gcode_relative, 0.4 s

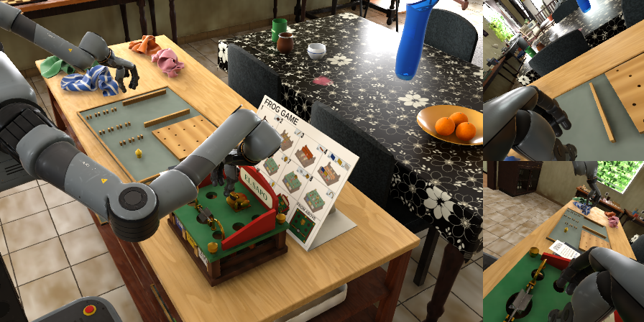R 482 -327 193, -22 4 -98, 11 99 1, 32, tips 17 22 123, 26 71 125, 6 71 124, -13 40 66. L 540 391 175, 0 0 -100, -96 -26 0, 21, tips 17 -28 124, 25 -66 124, 6 -66 125, -13 -41 66. Base. Camera -54 -1170 983, 47 66 -58, 81 -58 -1

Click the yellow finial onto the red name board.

T1 G91 G1 X-4.6 Y93.8 Z-4.7 A-0.5 B-2.1 C-2.1 S32.6
T2 G91 G1 X0.0 Y0.0 Z0.0 A0.0 B0.0 C0.0 S20.7
